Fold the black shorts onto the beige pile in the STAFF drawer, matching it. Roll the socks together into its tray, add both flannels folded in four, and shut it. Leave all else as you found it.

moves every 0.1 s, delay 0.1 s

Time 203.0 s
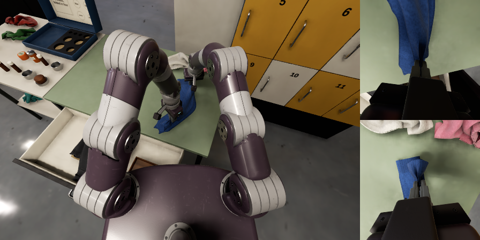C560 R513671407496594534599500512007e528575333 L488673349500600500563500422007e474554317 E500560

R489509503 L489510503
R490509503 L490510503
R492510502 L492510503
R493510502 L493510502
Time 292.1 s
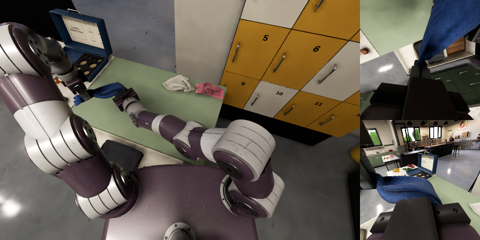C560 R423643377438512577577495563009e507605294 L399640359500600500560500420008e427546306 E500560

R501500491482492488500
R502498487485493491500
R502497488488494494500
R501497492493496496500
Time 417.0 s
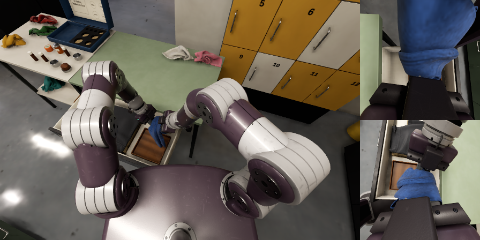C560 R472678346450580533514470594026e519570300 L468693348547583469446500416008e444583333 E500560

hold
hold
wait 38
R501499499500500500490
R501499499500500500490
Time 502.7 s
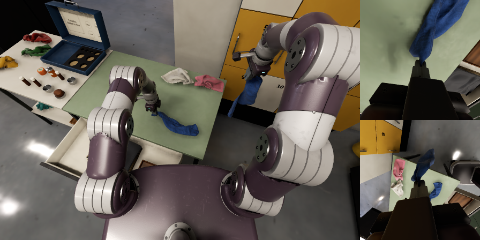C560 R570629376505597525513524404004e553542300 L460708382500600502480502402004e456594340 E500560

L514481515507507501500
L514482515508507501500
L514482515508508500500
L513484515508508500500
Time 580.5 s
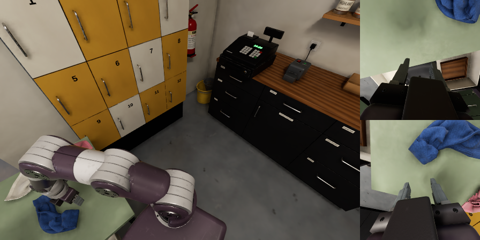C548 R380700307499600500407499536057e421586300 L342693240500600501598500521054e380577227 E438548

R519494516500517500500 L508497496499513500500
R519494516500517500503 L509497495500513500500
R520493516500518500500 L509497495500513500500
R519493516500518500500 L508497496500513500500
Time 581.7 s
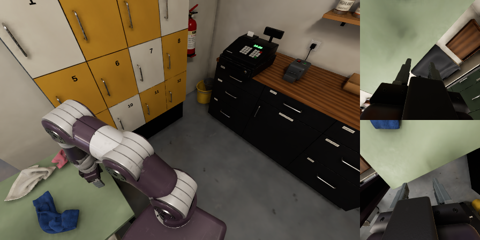C548 R404692329499600500464500593064e434573316 L351690234500600500592500460046e383571224 E438548

R520493516500517499500 L508497496500513500497
R519493516500517500503 L508497495500513500500
R519493516500518500500 L508497495500512500500
R519494516501518499503 L508497495500512500500
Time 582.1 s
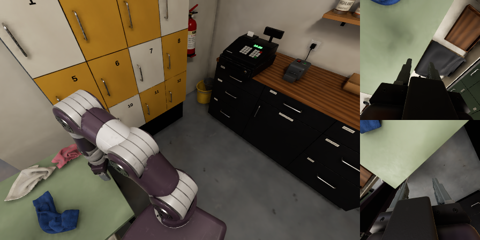C548 R412689336499600499490500599065e439569320 L354689232500600500582500442043e385568223 E438548

R520494516501517499500 L509497495500513500500
R519493516500517500500 L508497495500513500497
R519493516500518500500 L508498495500513500500
R518494515500516500500 L508498496500512500500
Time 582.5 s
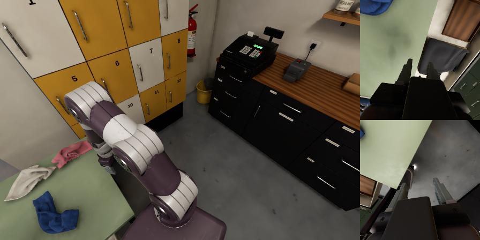C548 R420687343500600500517500598068e445566325 L358688230500600500569500428040e386566222 E438548

R511496509500509500500 L505498497500508500500
R504498502
hold
hold
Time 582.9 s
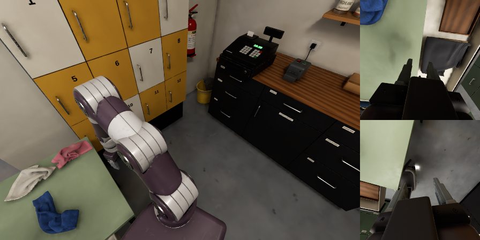C548 R425685347500600500532501595068e448565327 L359688229500600500559500420040e386565221 E438548

L501499500
hold
R501499499500501500500
hold
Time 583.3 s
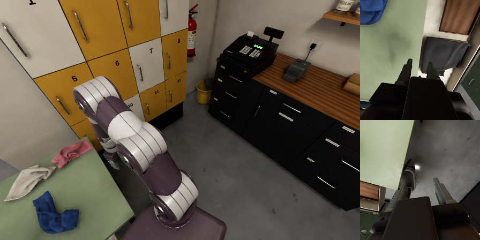C548 R425685347500600500532500595068e448565327 L359688229500600500560500420040e386565221 E438548

hold
E501500
E516503
E543508
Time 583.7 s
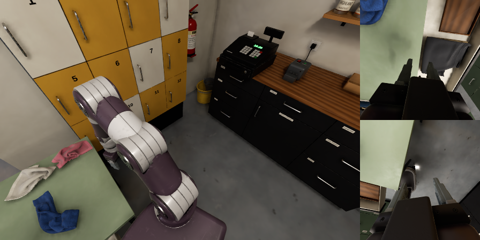C548 R426685347500600500533500594068e449565327 L359688230500600500559500419040e386565221 E438548

E577515
E607521
E629525
E640527
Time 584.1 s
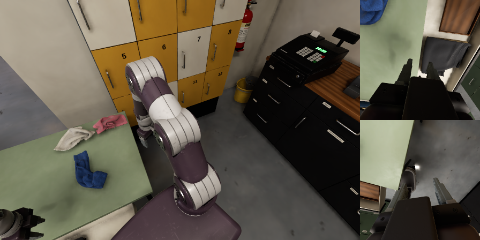C552 R469684365500600500563500578068e484564339 L367686277501600500529500404040e390564260 E458552

E638526
E622524
E594518
E559512
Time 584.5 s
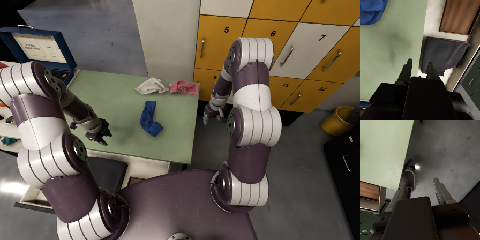C558 R547682360500600500595500530068e545562330 L413684342501600500472500404040e423562315 E491558

hold
hold
hold
hold
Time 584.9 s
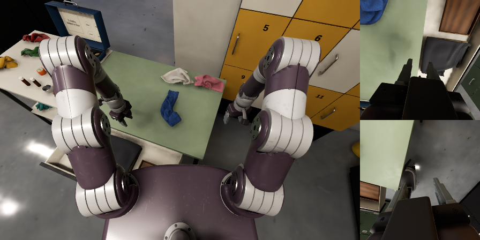C560 R565681352500600500599500516068e559561322 L430684353501600500458500409040e436562326 E500560

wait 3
B498497503
B494489510
B489480518
B485471526
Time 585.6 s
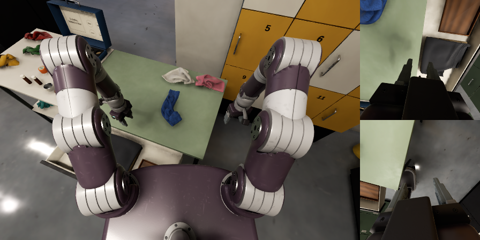C560 R566681351500600500599500516068e560561321 L431684353501600500458500409040e437562325 E500560

B481463533
B477456539
B474450544
B473446548
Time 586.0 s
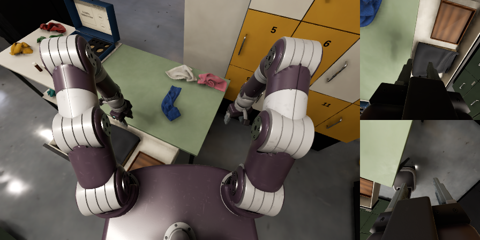C560 R566681351500600500599500516068e560561321 L431684353501600500458500409040e437561326 E500560

B472443551
R501500500 B471441553
B470441553
B471442552
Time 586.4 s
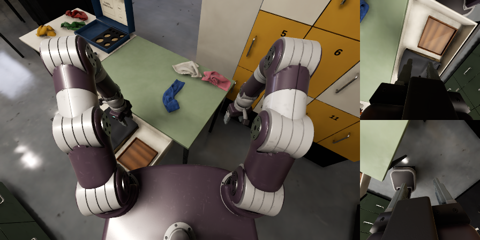C560 R566681352500600500599500516068e559561322 L430684354501600500458500409040e436562326 E500560

B473445549
B475450545
B477456540
B480462534
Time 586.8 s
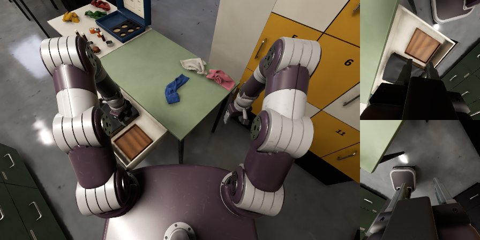C560 R565681352500600500599500516068e558561323 L430684354501600500458500409040e435562327 E500560

B484470527
B488479519
B493487511
L497500500500500500500 B498494505
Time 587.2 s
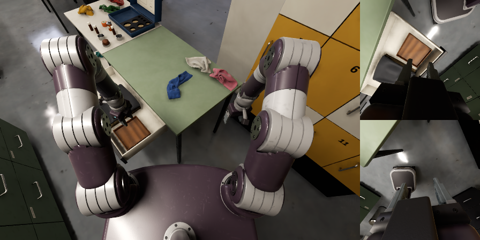C560 R565681352499600500599501516068e557561323 L430684354500600500458500409040e434562327 E500560

B502495504
B504490508
B506482513
B508475518
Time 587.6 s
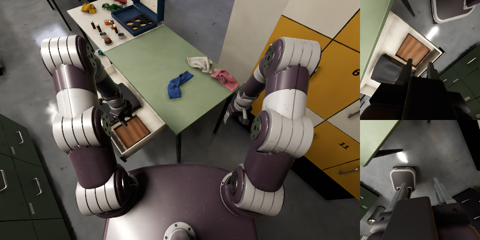C560 R566681352500600500599500516068e560561322 L431684354501600500458500409040e437562326 E500560

B510468523
B512462527
B514456531
B517451535
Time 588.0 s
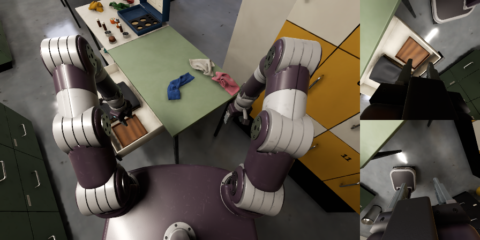C560 R566681352500600500599500516068e559561323 L431684354500600500458500409040e436562326 E500560

B519447538
B520443541
B521440544
B522438546
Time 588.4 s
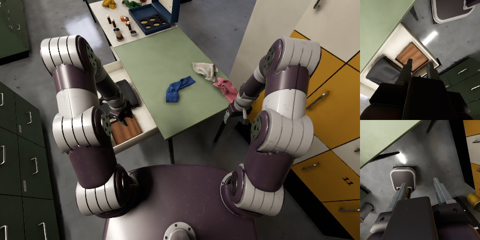C560 R566681352500600500599500516068e559561322 L430684354501600500458500409040e436562326 E500560

B522436547
B523434547
B524434548
B524434548
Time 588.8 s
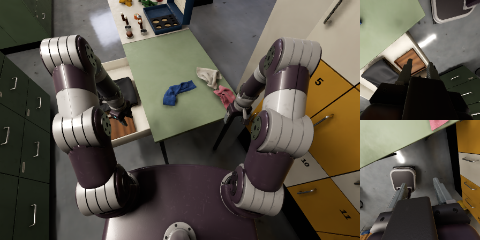C560 R565681352500600500599500516068e559561322 L430684354500600500458500409040e436562326 E500560

B523435547
B522437545
B521440544
B519443541
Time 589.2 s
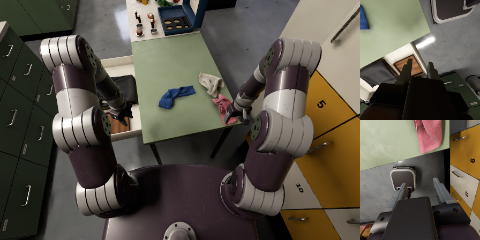C560 R565682352500600500599500516068e558561322 L430684354500600500458500409040e435562326 E500560

B518447538
B517452535
B515457532
B512462528
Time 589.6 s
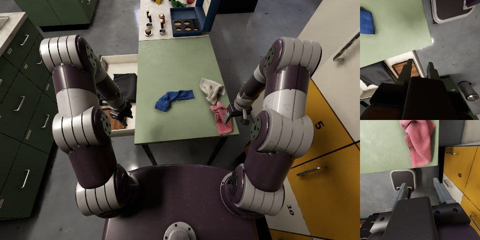C560 R565681352500600500599500516068e558561322 L430684354500600500458500409040e435562326 E500560

B510468523
B508474518
B506481514
B504488509
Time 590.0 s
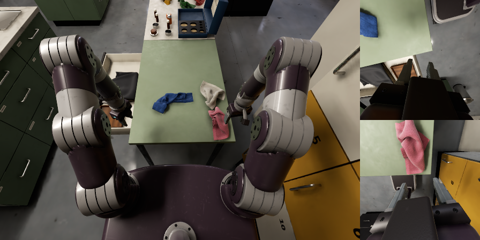C560 R565681351500600500599500516068e558561322 L430684353500600500458500409040e435561326 E500560

hold
hold
hold
hold
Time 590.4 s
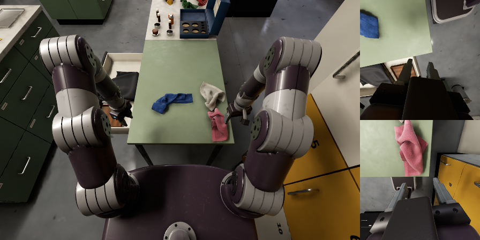C560 R565681351500600500599500516068e558561322 L430684353500600500458500409040e435561325 E500560

hold
hold
B503500500
B512500500
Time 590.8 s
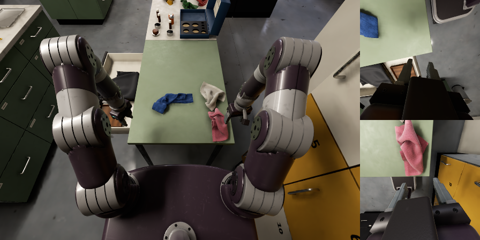C560 R565681352500600500599500516068e559561322 L430684353500600500458500409040e436562326 E500560

B525500500
B537499500
B546499500
B551500500
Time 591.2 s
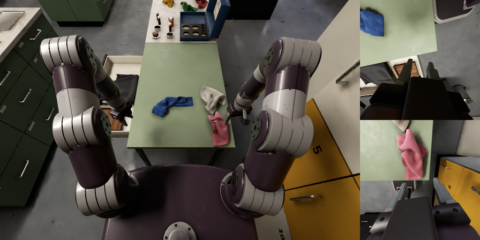C560 R566681353500600500599500516068e559561325 L430683355500600501458501409040e436562328 E500560

B550500500
B544499500
B534499500
B522500500
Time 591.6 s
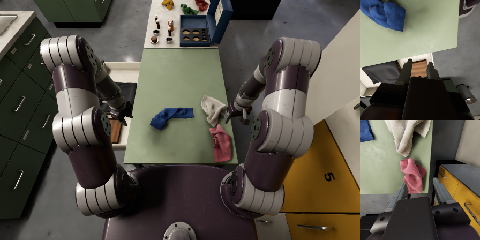C560 R565682351500600499599500516068e559561320 L430684353500600500458500409040e436561324 E500560

B509500499
hold
hold
hold
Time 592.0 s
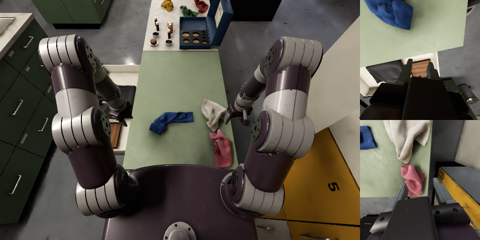C560 R565681351500600500599500516068e559561320 L430684352500600500458500409040e436561324 E500560

hold
hold
hold
hold
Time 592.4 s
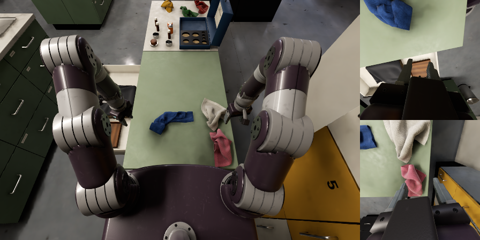C560 R565682352500600500599500516068e559561322 L430684353500600500458500409040e436562326 E500560

hold
R483506507500502499500
R465514516500505499495
R459516520501506499500
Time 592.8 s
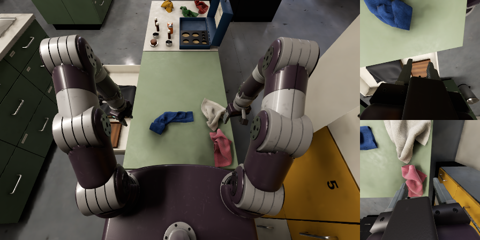C560 R562683353500600500599500514068e556562324 L430684354500600500458500409040e436561326 E500560

R459515519501506499497
R459515518501506499500
R459515518501506499497
R459516518501505500500
